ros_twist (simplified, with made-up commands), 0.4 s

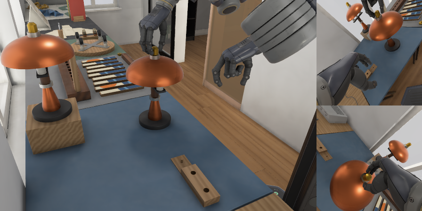R 551 24 1076, 0 -1 -100, 58 81 -1, 32, tips 15 23 125, 23 70 125, 7 71 126, -10 41 65, -22 39 59. L 295 141 1033, 0 0 -100, -98 -20 -1, 55, tips 15 -12 124, 24 -82 126, 6 -82 126, -10 -40 66, -22 -39 59. Base. Camera 379 851 1348, 16 -85 -51, -98 -19 0

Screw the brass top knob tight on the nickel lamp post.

right_twist: {linear: {x: 0.001, y: -0.001, z: 0.000}, angular: {x: -0.01, y: 0.00, z: 1.83}}
right_gripper: {position: 0.029}
right_thumb: {thumb_x: -0.001, thumb_y: 0.009, thumb_z: 0.001}
right_index: {index_x: 0.000, index_y: -0.005, index_z: 0.000}
right_middle: {middle_x: 0.000, middle_y: -0.008, middle_z: 0.000}
right_ring: {ring_x: 0.002, ring_y: 0.000, ring_z: 0.003}
right_little: {little_x: 0.000, little_y: 0.000, little_z: 0.000}
left_twist: {linear: {x: 0.000, y: 0.000, z: 0.000}, angular: {x: 0.00, y: 0.00, z: 0.00}}
left_gripper: {position: 0.056}
left_thumb: {thumb_x: 0.000, thumb_y: 0.000, thumb_z: 0.000}
left_index: {index_x: 0.000, index_y: 0.000, index_z: 0.000}
left_middle: {middle_x: 0.000, middle_y: 0.000, middle_z: 0.000}
left_ring: {ring_x: 0.000, ring_y: 0.000, ring_z: 0.000}
left_little: {little_x: 0.000, little_y: 0.000, little_z: 0.000}
cmd_vel: {linear: {x: 0.000, y: 0.000}, angular: {z: 0.000}}
